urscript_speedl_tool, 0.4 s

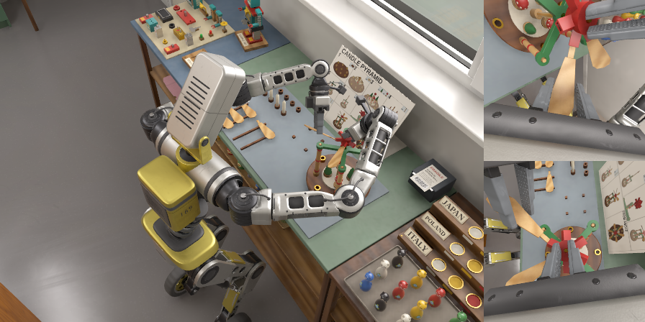R 318 1223 1085, -37 82 45, 77 0 64, 13. L 219 1218 1104, -1 82 -58, 7 -58 -81, 36. Base. Camera 1508, -3 78 62, 100 4 0

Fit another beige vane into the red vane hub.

speedl(in_tool([-0.001, 0.000, 0.002, 0.00, 0.00, 0.00]), a=5) # right
rq_move(224) # right
speedl(in_tool([-0.007, 0.002, 0.022, 0.02, 0.35, 0.00]), a=5) # left
rq_move(195) # left
set_base([0.000, 0.000, 0.000])
